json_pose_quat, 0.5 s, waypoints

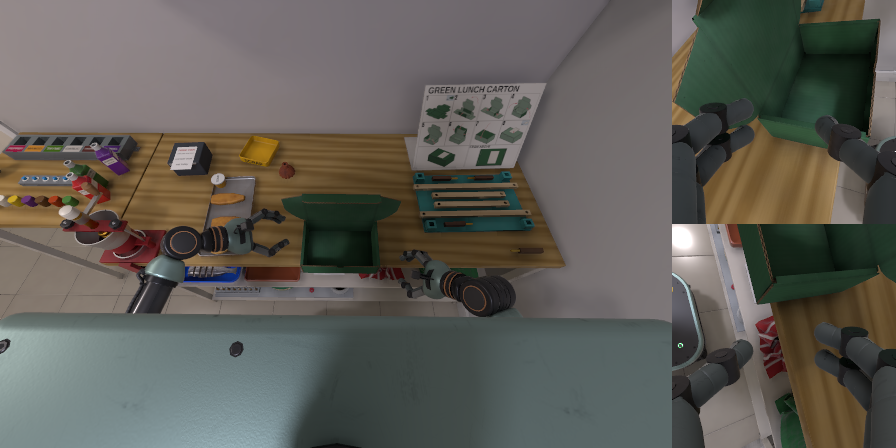R 317 -192 109, 45 40 -80, 89 -20 40, 47, tips 0 -33 145, 12 31 147, -12 32 146. L 407 156 171, 40 -75 -53, -91 -28 -30, 47, tips 0 33 146, 12 -31 147, -12 -31 147. Base. Head 1 62. Camera 115 1 760, 47 0 -88, 1 -100 0
{"right": {"position": [0.317, -0.192, 0.109], "rotation": [0.001, 0.705, 0.634, 0.317], "gripper": 0.047, "thumb": [0.000, -0.033, 0.145], "index": [0.012, 0.031, 0.147], "middle": [-0.012, 0.032, 0.146]}, "left": {"position": [0.407, 0.156, 0.171], "rotation": [0.170, 0.658, -0.577, 0.454], "gripper": 0.047, "thumb": [0.000, 0.033, 0.146], "index": [0.012, -0.031, 0.147], "middle": [-0.012, -0.031, 0.147]}, "base": [0.000, 0.000, 0.000], "head": [0.010, 1.080]}

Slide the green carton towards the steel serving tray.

{"right": {"gripper": 0.048, "index": [0.012, 0.031, 0.146]}, "left": {"position": [0.403, 0.151, 0.141], "rotation": [0.207, 0.836, -0.376, 0.343], "thumb": [0.000, 0.034, 0.146], "index": [0.012, -0.031, 0.146]}}
